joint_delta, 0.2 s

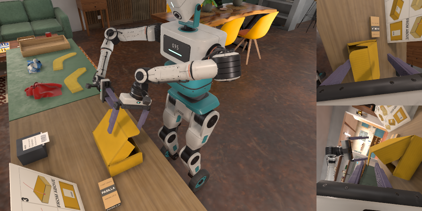R joints 85 45 -129 84 35 57 -64, 490 -67 182, 11 99 -1, 20 -3 -98, 39. L joints 117 34 -121 106 -96 59 -22, 548 146 200, 42 -4 -91, 90 -9 42, 128. Torso joints 393. Base. Camera 805 728 818, -47 -63 -62, -80 60 0

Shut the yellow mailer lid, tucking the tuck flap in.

R504503500504501497504500 L502500501499503502498500 T498 B500500500
